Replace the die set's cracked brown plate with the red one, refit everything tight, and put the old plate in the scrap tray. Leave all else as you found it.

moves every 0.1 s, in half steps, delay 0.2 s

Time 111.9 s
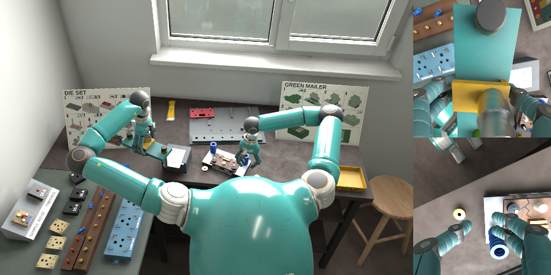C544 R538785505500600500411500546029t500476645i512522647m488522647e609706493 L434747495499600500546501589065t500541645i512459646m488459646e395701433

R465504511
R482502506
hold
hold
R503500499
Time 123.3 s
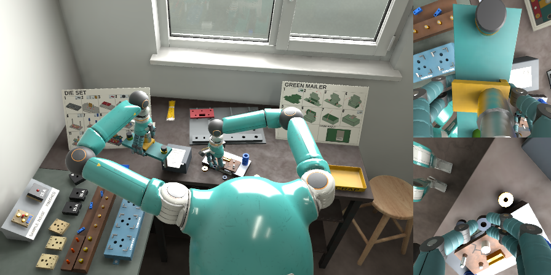C544 R506794506499600499435500576011t500485645i512514646m488513646e578716497 L434747495500600500546500589065t500541645i512459646m488459646e395701432

R501532498500470500500t500504498
R503514499i500496499m500498499
R503504499t500503499i500497499
Rt500505498i500496498m500497498
Rt500507498i500494498m500495498
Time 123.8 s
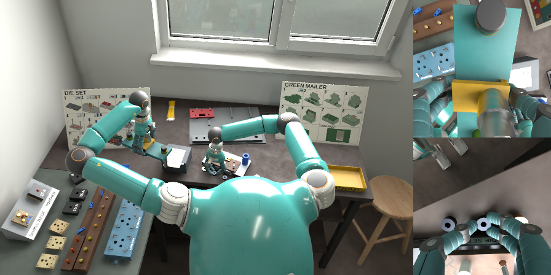C544 R506802506500600499411500546012t500485645i512515646m488514646e577720497 L434747495500600500546500589065t500541645i512459646m488459646e395701432

Rt500506498i500495499m500496499
Rt500502499i500499500m500499500
R500496500t500499500i500501500m500501500
Rt500497500i500502500m500502500
R501494498t500496500i500504500m500504500
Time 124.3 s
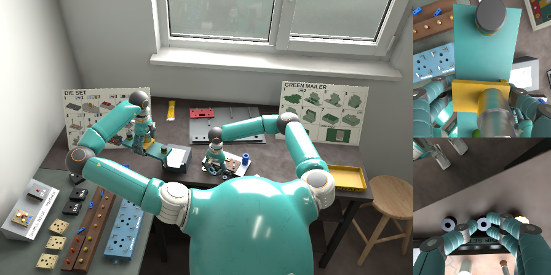C544 R506802506500600499411500546013t500485645i512515646m488514646e577720497 L434747495500600500546500589065t500541645i512459646m488459646e395701432

R501482498t500496500i500504500m500504500
R502466501500494500500m500504500
R502458501500468500500t500498500i500502500m500503500
R503454499502438501500e504470500
R504454502501420503500t500499500i500501500m500502500
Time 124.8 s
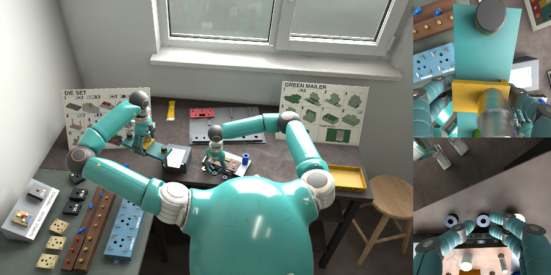C544 R506797506500600499409500542022t500480645i512519646m488519646e578717497 L434747495500600500546500589065t500541645i512459646m488459646e395701432

R510456507499412502500
R520466513500408500500
R526476520500408500500e526490500
R533488525500408500500t500499500e530496500
R537494526502408501500e535500500
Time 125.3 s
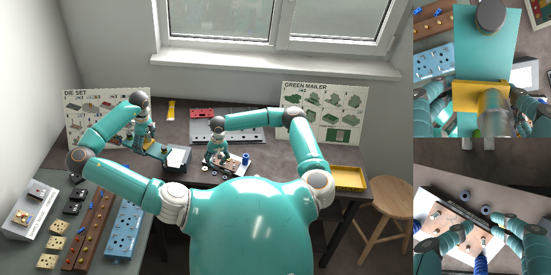C544 R509786508499600500406499467025t500479645i512521647m488521646e583712497 L434747495500600500546500589065t500541645i512459646m488459646e395701432

R535498526502416501500e533502499
R528500521500430500500e524506499
R515500511500458500500e513502499
hold
hold
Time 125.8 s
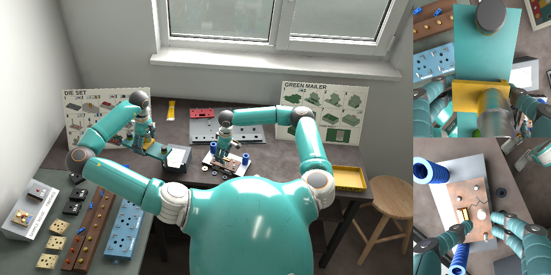C544 R517785515499600500452499412026t500478645i512521647m488521646e589713497 L434747495500600500546500589065t500541645i512459646m488459646e395701432

R501500498
hold
R501508498
R500520496
R500528496
R501528498
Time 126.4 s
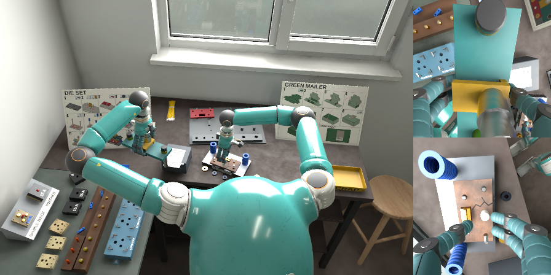C544 R518787515499600500454500411026t500478645i512521647m488521646e589714497 L434747495500600500546500589065t500541645i512459646m488459646e395701432

R503524499
R501520498
R501512498t500500501
hold
hold
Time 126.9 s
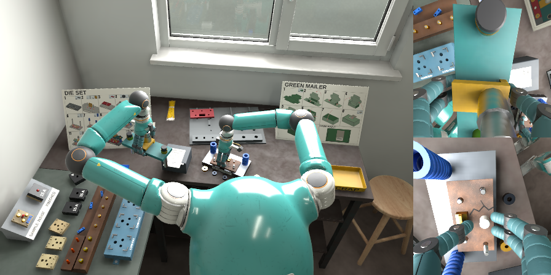C544 R517792514499600501454500411025t500479644i512521647m488521646e589717497 L434747495500600500546500589065t500541645i512459646m488459646e395701432

Rt500496501
Rt500495502
Rt500499501i500498500m500498500
Rt500502501i500495500m500496500
Rt500503501
Rt500503500i500495500m500496500
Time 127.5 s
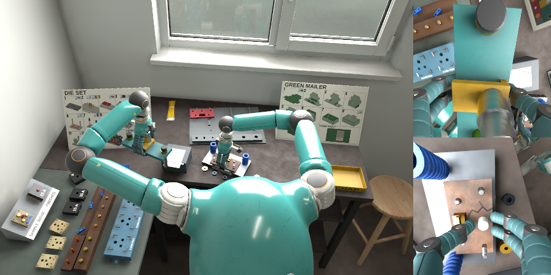C544 R517793514499600500454500411020t500483645i512519647m488519646e589718498 L434747495500600500546500589065t500541645i512459646m488459646e395701432

Rt500504500i500495500m500496500
Rt500504500i500495500m500496500
Rt500504500i500495500m500496500
Rt500502500i500495500m500496500
Rt500501500i500499500m500499500
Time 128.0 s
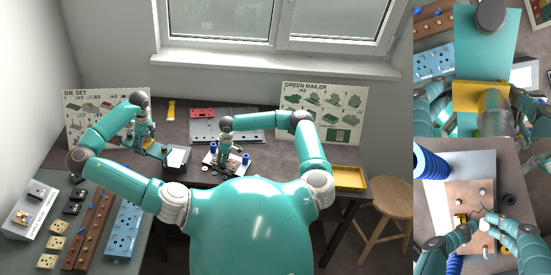C544 R518793514499600500454500411009t500487645i512512647m488514646e589718497 L434747495500600500546500589065t500541645i512459646m488459646e395701432

Rt500506497i500496498m500496498
Rt500511495i500493496m500493497
Rt500513494i500491496m500491496
hold
Rm500491497
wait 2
